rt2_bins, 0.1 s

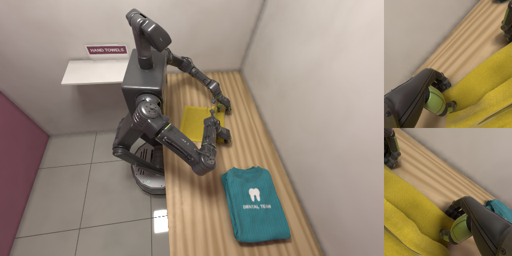R 456 -76 19, -1 3 -100, 100 -2 -1, 38, tips 15 20 124, 21 73 125, 4 74 125, -13 73 121, -27 75 109. L 489 151 20, 0 -3 -100, -98 20 0, 38, tips 15 -20 124, 21 -73 125, 4 -73 125, -13 -74 122, -28 -76 110. Base. Camera 182 -688 1020, 7 56 -82, 100 -1 7

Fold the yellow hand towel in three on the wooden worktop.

0 128 128 127 128 128 128 154 128 128 128 128 128 128 128 128 128 128 128 128 128 128 128 128 128 127 128 128 128 154 128 128 128 128 128 128 128 128 128 128 128 128 128 128 128 128 128 128
